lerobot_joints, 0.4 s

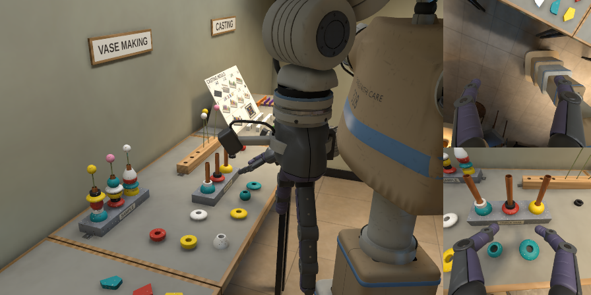R joints -37 13 -7 127 37 -38 97, 298 -421 95, 72 -39 -58, -48 -88 0, 63, tips 0 -40 146, 0 40 146. L joints -17 147 18 118 -51 41 -118, 323 368 371, 0 0 -100, 0 -100 0, 126, tips 0 75 146, 0 -74 147. Torso joints 614. Base. Camera 418 744 640, -3 -93 -38, -100 3 -1
{"right_j1.pos": -36.8, "right_j2.pos": 12.6, "right_j3.pos": -6.7, "right_j4.pos": 126.7, "right_j5.pos": 37.5, "right_j6.pos": -37.5, "right_j7.pos": 96.9, "right_grip.pos": 50, "right_thumb_x.pos": 0.0, "right_thumb_y.pos": -40.2, "right_thumb_z.pos": 145.9, "right_index_x.pos": 0.0, "right_index_y.pos": 39.7, "right_index_z.pos": 146.4, "left_j1.pos": -16.6, "left_j2.pos": 146.6, "left_j3.pos": 18.2, "left_j4.pos": 118.5, "left_j5.pos": -51.0, "left_j6.pos": 40.6, "left_j7.pos": -118.2, "left_grip.pos": 100, "left_thumb_x.pos": 0.0, "left_thumb_y.pos": 74.6, "left_thumb_z.pos": 146.0, "left_index_x.pos": 0.0, "left_index_y.pos": -74.1, "left_index_z.pos": 146.5, "t1.pos": 613.6, "forward.pos": 0.0, "left.pos": 0.0, "turn_left.pos": 0.0}

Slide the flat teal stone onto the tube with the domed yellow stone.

{"right_j1.pos": -40.2, "right_j2.pos": 12.1, "right_j3.pos": -5.4, "right_j4.pos": 118.6, "right_j5.pos": 36.6, "right_j6.pos": -29.1, "right_j7.pos": 104.9, "right_grip.pos": 51, "right_thumb_x.pos": 0.0, "right_thumb_y.pos": -40.3, "right_thumb_z.pos": 145.9, "right_index_x.pos": 0.0, "right_index_y.pos": 40.1, "right_index_z.pos": 146.5, "left_j1.pos": -16.6, "left_j2.pos": 146.6, "left_j3.pos": 18.2, "left_j4.pos": 118.4, "left_j5.pos": -51.0, "left_j6.pos": 40.6, "left_j7.pos": -118.2, "left_grip.pos": 100, "left_thumb_x.pos": 0.0, "left_thumb_y.pos": 74.6, "left_thumb_z.pos": 146.0, "left_index_x.pos": 0.0, "left_index_y.pos": -74.1, "left_index_z.pos": 146.5, "t1.pos": 613.5, "forward.pos": 0.0, "left.pos": 0.2, "turn_left.pos": 0.0}
